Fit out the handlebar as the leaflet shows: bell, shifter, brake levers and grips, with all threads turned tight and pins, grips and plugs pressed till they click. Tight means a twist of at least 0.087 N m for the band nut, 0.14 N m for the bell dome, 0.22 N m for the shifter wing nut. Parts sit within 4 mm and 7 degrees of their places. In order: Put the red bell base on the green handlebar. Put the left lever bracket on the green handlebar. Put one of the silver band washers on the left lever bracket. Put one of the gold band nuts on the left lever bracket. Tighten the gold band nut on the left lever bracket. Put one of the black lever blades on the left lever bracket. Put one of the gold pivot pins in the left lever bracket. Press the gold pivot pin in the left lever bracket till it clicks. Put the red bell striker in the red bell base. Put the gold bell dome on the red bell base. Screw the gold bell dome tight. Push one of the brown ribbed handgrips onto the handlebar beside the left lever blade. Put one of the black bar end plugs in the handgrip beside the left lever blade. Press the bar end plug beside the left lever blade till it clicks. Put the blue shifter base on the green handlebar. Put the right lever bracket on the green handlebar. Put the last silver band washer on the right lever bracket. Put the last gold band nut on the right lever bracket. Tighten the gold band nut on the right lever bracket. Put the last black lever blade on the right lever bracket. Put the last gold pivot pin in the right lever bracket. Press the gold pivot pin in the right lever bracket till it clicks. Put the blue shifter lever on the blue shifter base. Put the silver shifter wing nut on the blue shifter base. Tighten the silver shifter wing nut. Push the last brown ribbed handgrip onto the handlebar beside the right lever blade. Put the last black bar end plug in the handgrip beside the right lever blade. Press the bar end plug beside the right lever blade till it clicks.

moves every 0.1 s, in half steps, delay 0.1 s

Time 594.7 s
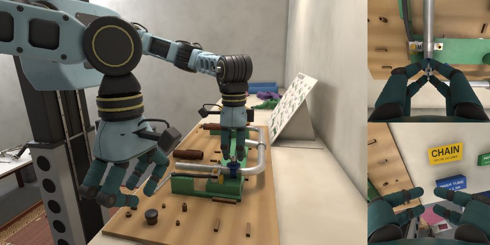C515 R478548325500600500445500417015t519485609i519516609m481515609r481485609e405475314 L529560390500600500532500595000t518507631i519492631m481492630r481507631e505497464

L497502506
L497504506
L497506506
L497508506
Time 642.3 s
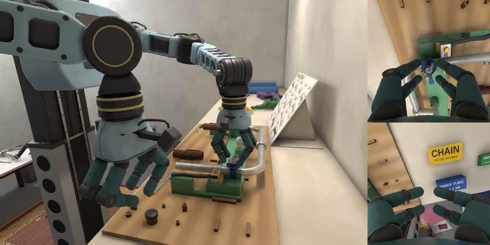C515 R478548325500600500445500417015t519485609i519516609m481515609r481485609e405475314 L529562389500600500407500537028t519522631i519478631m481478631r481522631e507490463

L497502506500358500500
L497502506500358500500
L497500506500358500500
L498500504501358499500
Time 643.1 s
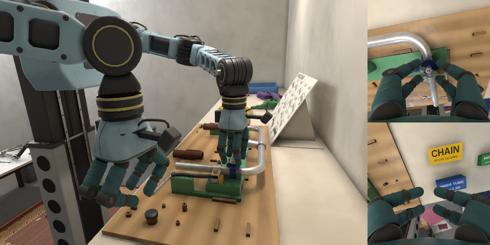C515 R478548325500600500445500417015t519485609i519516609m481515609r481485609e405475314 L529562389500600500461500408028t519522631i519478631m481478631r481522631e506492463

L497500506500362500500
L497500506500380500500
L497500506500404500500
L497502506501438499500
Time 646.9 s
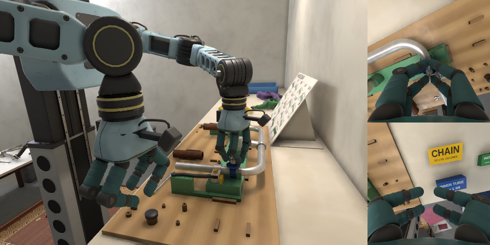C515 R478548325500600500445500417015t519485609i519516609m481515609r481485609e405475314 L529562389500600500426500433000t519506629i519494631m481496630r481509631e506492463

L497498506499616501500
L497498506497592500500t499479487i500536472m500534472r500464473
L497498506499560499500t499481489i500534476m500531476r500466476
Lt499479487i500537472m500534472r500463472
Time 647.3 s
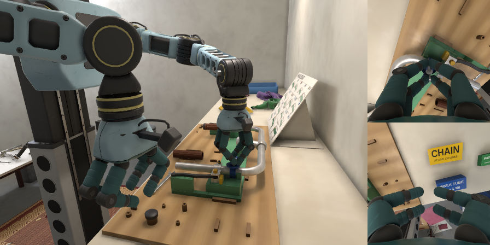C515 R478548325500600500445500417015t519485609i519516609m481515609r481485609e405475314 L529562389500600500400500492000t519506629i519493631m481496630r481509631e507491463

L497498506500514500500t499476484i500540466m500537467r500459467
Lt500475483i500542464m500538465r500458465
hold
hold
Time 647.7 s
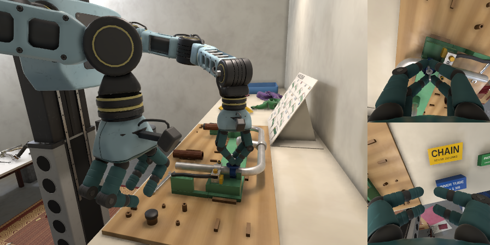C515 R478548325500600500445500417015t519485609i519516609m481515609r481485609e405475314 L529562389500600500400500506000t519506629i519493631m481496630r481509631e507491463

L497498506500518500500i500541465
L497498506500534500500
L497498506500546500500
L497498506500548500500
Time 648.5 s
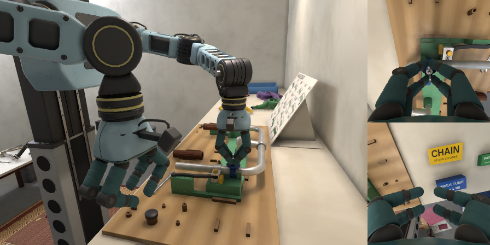C515 R478548325500600500445500417015t519485609i519516609m481515609r481485609e405475314 L529562389500600500405500532000t519505629i519493631m481497630r481510631e507491463

hold
L497498506500518500500t499476484
L497498506500534500500
L497498506500546500500
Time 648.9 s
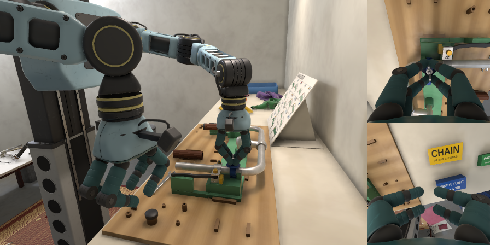C515 R478548325500600500445500417015t519485609i519516609m481515609r481485609e405475314 L529562389500600500407500536000t519506629i519493631m481497630r481510631e507491463

L497498506499548501500
L498498507499536501500
hold
hold
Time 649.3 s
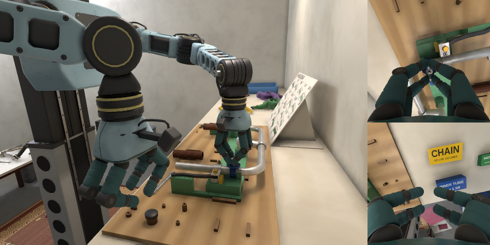C515 R478548325500600500445500417015t519485609i519516609m481515609r481485609e405475314 L529562389500600500417500556000t519505629i519493631m481497630r481510631e507491463

L498498507500506500500
hold
hold
L497498506500518500500t499477485i500542464m500537466r500457464
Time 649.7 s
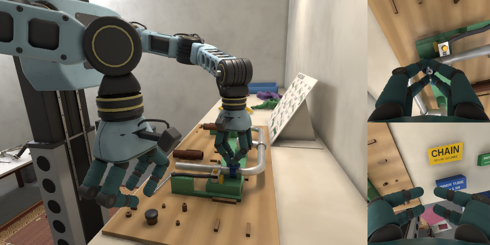C515 R478548325500600500445500417015t519485609i519516609m481515609r481485609e405475314 L529562389500600500418500558000t519505629i519493631m481497630r481511631e507491463

L497498506500534500500
L498498507500546500500
L498498507500548500500
L498498507500536500500t500480487
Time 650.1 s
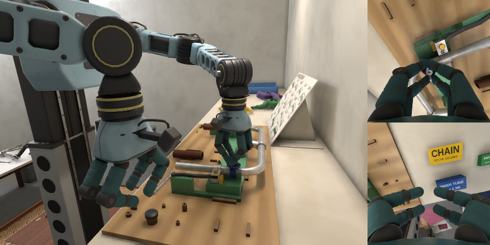C515 R478548325500600500445500417015t519485609i519516609m481515609r481485609e405475314 L529562389499600500428499570000t518502628i519495631m481498630r481511631e506491463

Lt501479485m500536468r500456463
Lm500535468
L500498506499506499500i500542463
hold
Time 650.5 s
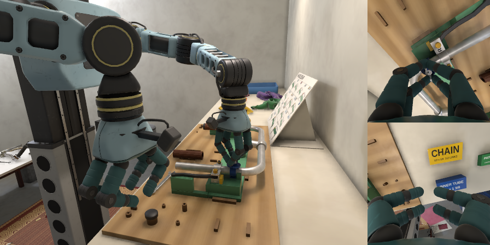C515 R478548325500600500445500417015t519485609i519516609m481515609r481485609e405475314 L529562389499600501437499577000t518501627i519493632m481498629r481512631e506491463

Lm500535469
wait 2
L501498507499500499500
L503498506500496500500
L503498506500490500500r500455462
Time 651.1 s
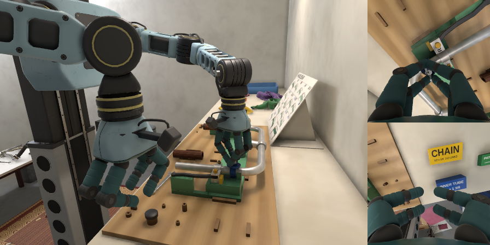C515 R478548325500600500445500417015t519485609i519516609m481515609r481485609e405475314 L529562389499600500437499578000t518501626i519493632m481498629r481512631e507491463

L500498506500484500500
L500498506499482499500
L500498506500480497500
L500498506500482497500
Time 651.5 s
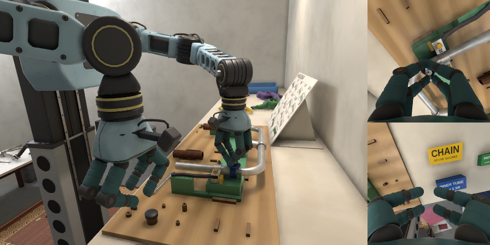C515 R478548325500600500445500417015t519485609i519516609m481515609r481485609e405475314 L529562389499600500432499573000t518501627i519493632m481498630r481512631e506491463

L500498506500486500500r500455461
L498498507500490500500
Lt500482488i500540467m500533472r500457465
Lt500487492i500534475m501527479r500463473
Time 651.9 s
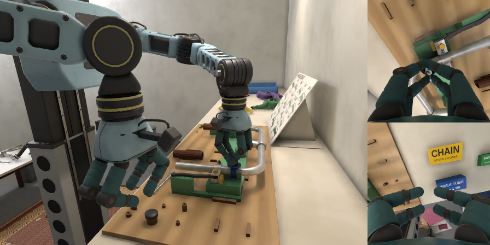C515 R478548325500600500445500417015t519485609i519516609m481515609r481485609e405475314 L529562389499600500426499567000t519501627i519493632m481498630r481511631e507491463

Lt500485491i500536472m500530477r500461471
Lt500482488i500540467m500534472r500458466
Lt500479486i500542463m500537468r500456462
Lt500484490i500535475m500530478r500463474
Lt500495497i500513494m500511494r500486494
Lt500501500i500499500m500499500r500501500
Lt500503500i500497500m500497500r500503500
Lt500505500i500495499m500495499r500505499
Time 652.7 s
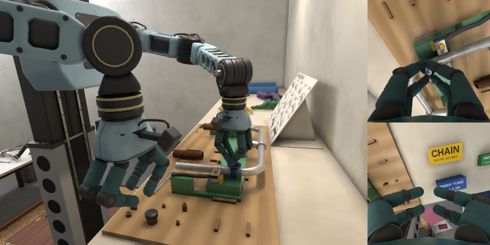C515 R478548325500600500445500417015t519485609i519516609m481515609r481485609e405475314 L529562389499600500425499566000t518502627i519492632m481496631r481512631e507490463

Lt500508502i500491499m500489500r500506499
Lt500509503i500491499m500489500r500503500
Lt500507503i500493499m500493501r500500501
Lt500505502i500498499r500499500
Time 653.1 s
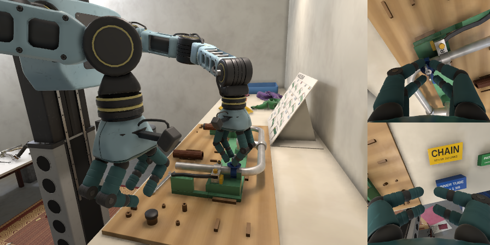C515 R478548325500600500445500417015t519485609i519516609m481515609r481485609e405475314 L529562389499600500425499566011t518511629i519484631m481486631r481517631e507490463

Li500501500
Li500502500
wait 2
L498494504
L496486504499498499500
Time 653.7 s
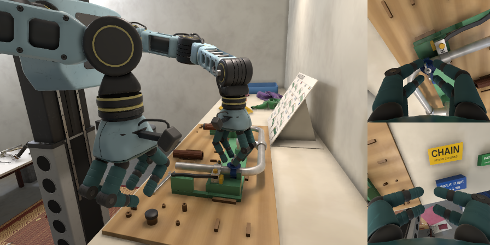C515 R478548325500600500445500417015t519485609i519516609m481515609r481485609e405475314 L529562389499600500425499566016t518515631i519483631m481483631r481516631e507490463

L496474504499486499500
L494468505500470500500
L493470507500440500500
L491476508500414500500
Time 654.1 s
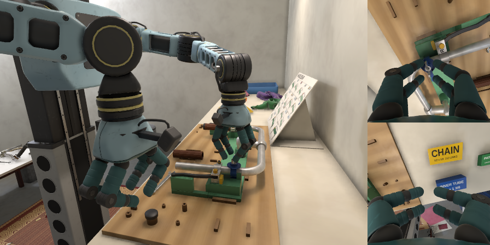C515 R478548325500600500445500417015t519485609i519516609m481515609r481485609e405475314 L529559389500600500421500561016t518515631i519483631m481483631r481516631e508489464

L488482508500392500500
L488486508500378500500
L488488508501372501500
L485490508501370501500
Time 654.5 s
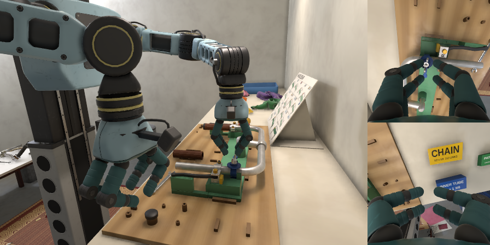C515 R478548325500600500445500417015t519485609i519516609m481515609r481485609e405475314 L528555390500600500401500514016t518515631i519483631m481483631r481516631e509487466

L487490509500368500500
L487490509500368500500e495506491
L488490508500372500500e493508490
L488492508500382500500
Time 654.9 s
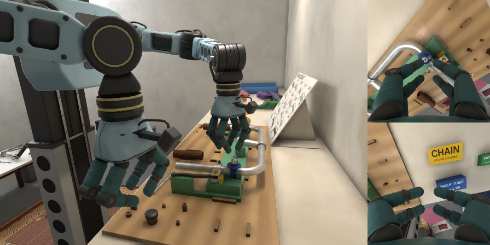C515 R478548325500600500445500417015t519485609i519516609m481515609r481485609e405475314 L526553390500600500416500445016t518515631i519483631m481483631r481516631e509487467

L490494507500404500500
L491496505500428500500
L494498505500456500500
hold
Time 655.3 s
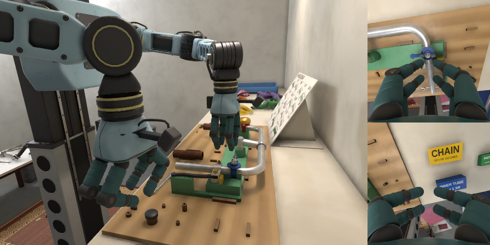C515 R478548325500600500445500417015t519485609i519516609m481515609r481485609e405475314 L525552391500600500459500409016t518515631i519483631m481483631r481516631e510488468

hold
hold
hold
hold
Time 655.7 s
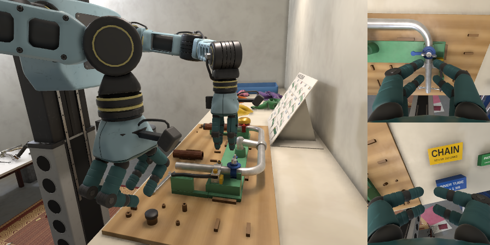C515 R478548325500600500445500417015t519485609i519516609m481515609r481485609e405475314 L524552391500600500468500405016t518515631i519483631m481483631r481516631e510488469

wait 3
Rt500498503i500502503m500502503r500498503
Rt500488514i500512514m500512514r500488514
Rt500471521i500530522m500531522r500469522
Rt500460518i500542519m500543519r500457519
Rt500463508i500537509m500538509r500462509
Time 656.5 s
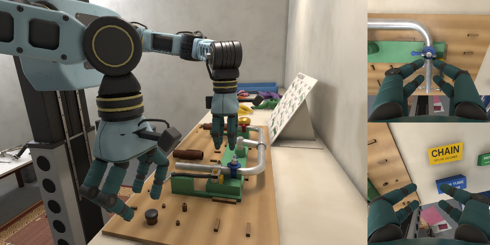C515 R478548325500600500445500417054t519464628i519534626m481534627r481466627e405475314 L524552391500600500468500405016t518515631i519483631m481483631r481516631e510488469

Ri500523502m500524501r500476501
Ri500512499
hold
Rm500502500
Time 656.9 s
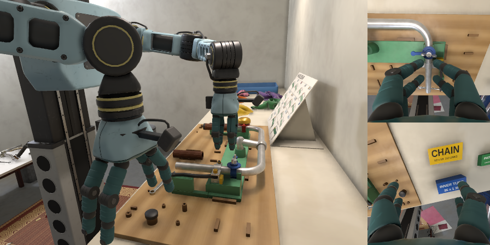C515 R478548325500600500445500417112t519434631i519565631m481565631r481435631e405475314 L524552391500600500468500405016t518515631i519483631m481483631r481516631e510488469

R499500511t500512500i500488500m500488500r500512500 L501500513500494500500t500513500i500489500m500489500r500512500
R502502526m500488500 L507500529499486496500
R505504550500498500500t500510499i500489499m500489499r500511499 L517498557496470493500t500510500
R509508578500494500500t500510499i500490499m500490499r500510499 L529496590495452488500
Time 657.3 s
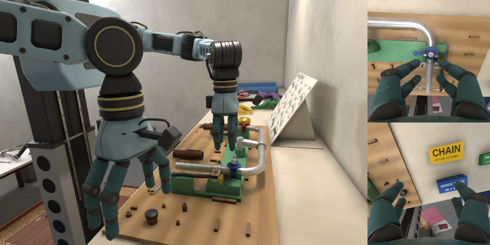C515 R478549327500600500445500417095t519445632i519556632m481556632r481445632e405475314 L525552393501600500472500404035t518526631i519475631m481475631r481526631e510488470

R512510605500492500500t500511500i500489500m500489500r500511500 L539496619491434487500m500498500
R514510622500492500500t500512500i500488500m500488500r500512500 L546496639489422485500
R515510630500492500500t500512500i500488500m500488500r500512500 L550496649487416485500
R515512632500492500500t500511500i500488500m500489500r500512500e579490506 L551496654484414485500
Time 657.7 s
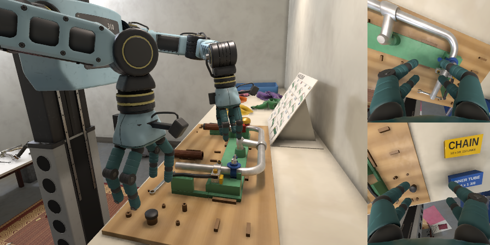C515 R480550342500600499448499415069t519458631i519544631m481543631r481457631e412474314 L532551410510599496507495400040t518528631i519472631m481472631r481528631e515488488

R517512634501492499500t500512500i500488500m500488500r500512500e591492514 L551496657482412486500
R515512635501492499500t500511500i500488500m500488500r500512500e597490520 L551496657479412486500
R515512635501492499500t500505500i500490500m500490500r500505500 L551494657476412489500
R515514635501492499500t500504500i500495500m500495500r500505500 L553496655474414489500
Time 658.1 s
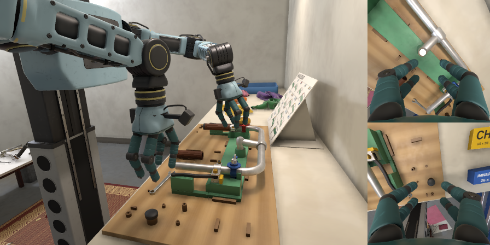C515 R483552363500600499452499412041t519472631i519530631m481530631r481470631e428472316 L540550434521598492551483415040t518528631i519472631m481472631r481528631e513487512

R517514634501492499500t500504499i500496499m500495499r500505499 L551496654474416489500
R517514634503492500500t500512497i500485496m500485496r500517496 L549496648472420490500
R515512635501492501500t500504499i500494499m500494499r500505499 L542496629475430490500
R517512634501492499500t500497501i500502501m500502501r500498501e596514569 L534498602479446492500
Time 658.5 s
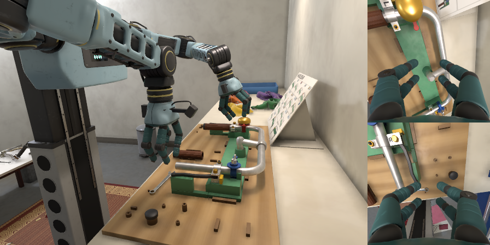C515 R485554384500600499456499410023t519481630i519520630m481519630r481480630e446473323 L549549458530595489581468450040t518528631i519472631m481472631r481528631e504486533

R515512635501492499500e591512579 L522498569485464495500
R517514634501492499500 L511500539
R517514634501492499500
R517514634501492499500
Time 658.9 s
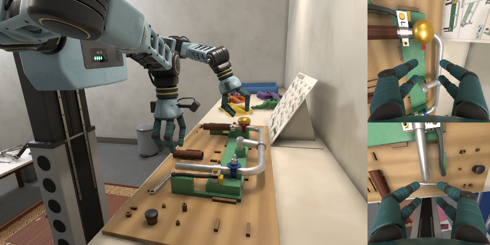C515 R488556405500600499460499408033t519475631i519524631m481524631r481476631e463475337 L553549468535593488588463470040t518528631i519472631m481472631r481528631e496485543

R518512635501492499500m500501500
R518512635501492499500
R518512635501492499500
R517516631501492499500
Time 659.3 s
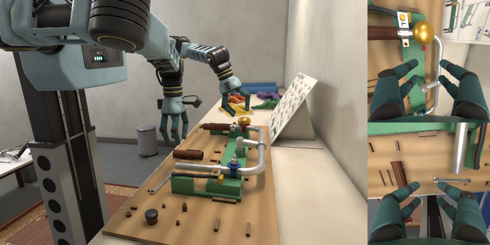C515 R491557426499600499464499407033t519475631i519525631m481525631r481475631e474479355 L553548469535593488588463470040t518528631i519472631m481472631r481528631e496485543

R516526618
R513542597501494499500
R510552567
R507554540
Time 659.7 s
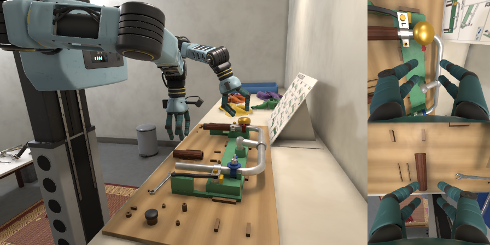C515 R493562444499600499467499406033t519475631i519525631m481525631r481475631e479484373 L553549469535593488588463470040t518528631i519472631m481472631r481528631e496485543

R503544519
L500502503
hold
hold
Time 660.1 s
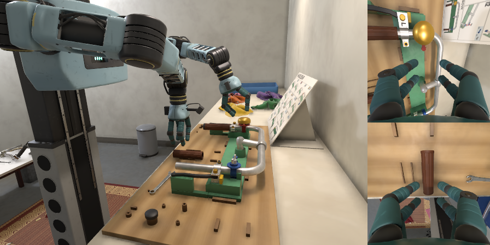C515 R493568447499600500468500405033t519475631i519525631m481525631r481475631e479488378 L553548468535593488588463470040t518528631i519472631m481472631r481528631e496485543

R500504503
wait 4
L499502501
L500504500
hold
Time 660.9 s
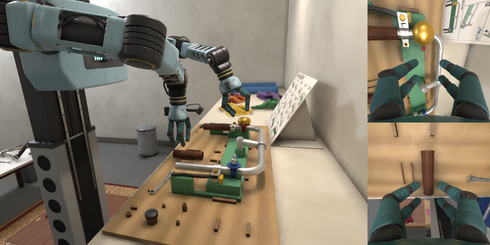C515 R493568447500600500468500405033t519475631i519525631m481525631r481475631e479489378 L553549469535593488588463470040t518528631i519472631m481472631r481528631e496485543

hold
hold
hold
R500502503
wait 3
R504508502
R510514499
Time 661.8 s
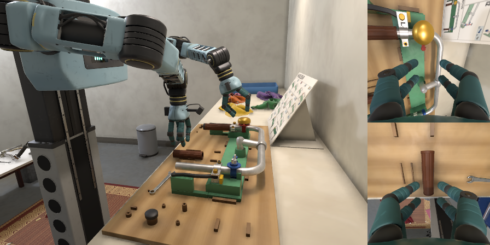C515 R493568447500600500468500405033t519475631i519525631m481525631r481475631e479489378 L553549468535593488588463470040t518528631i519472631m481472631r481528631e496485543

R519526497500498500500
R524534494
R524540494
R521542497
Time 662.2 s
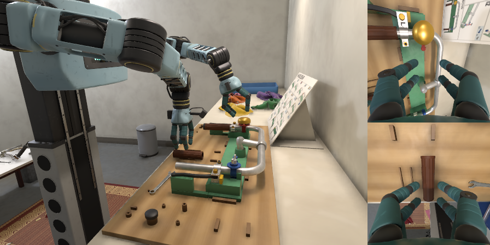C515 R496572446500600500469500405033t519475631i519525631m481525631r481475631e479490379 L553549468535593488588463470040t518528631i519472631m481472631r481528631e496485543

R514540498
R506536500
R501532501
R500530503
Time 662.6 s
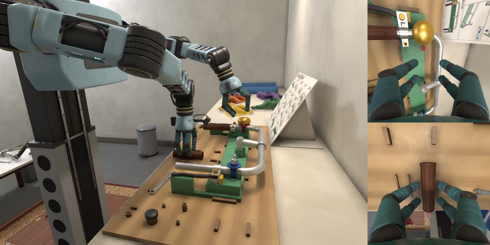C515 R499578445500600500469500405033t519475631i519525631m481525631r481475631e478493380 L553549468535593488588463470040t518528631i519472631m481472631r481528631e496485543

R500526503
R501520501
hold
R500506503
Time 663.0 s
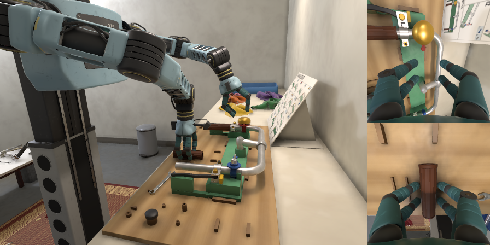C515 R499582445500600500469500405033t519475631i519525631m481525631r481475631e477496381 L553549468535593488588463470040t518528631i519472631m481472631r481528631e496485543

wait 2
Rt500501500i500498500m500498500r500502500
R500500503
hold
Rt500502500i500498500m500498500r500502500
hold
Ri500498500m500498500r500502500
